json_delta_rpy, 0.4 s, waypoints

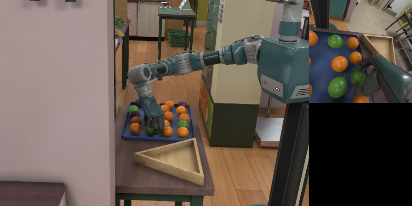R 533 -144 803, 8 -19 -98, -41 89 -21, 43, tips 15 17 124, 24 75 125, 6 75 125, -10 40 66, -21 39 60. Camera 973 1044 1419, -33 -87 -37, -94 34 3

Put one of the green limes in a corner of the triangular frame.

{"arm": {"position": {"x": -0.1, "y": -0.4, "z": 0.0}, "grip": 0.27, "thumb": {"thumb_x": 0.0, "thumb_y": 3.7, "thumb_z": -0.3}, "index": {"index_x": 0.1, "index_y": -3.3, "index_z": -0.4}, "middle": {"middle_x": 0.0, "middle_y": -3.5, "middle_z": -0.3}, "ring": {"ring_x": -0.1, "ring_y": 0.4, "ring_z": -0.1}, "little": {"little_x": 0.2, "little_y": 0.0, "little_z": 0.3}}}
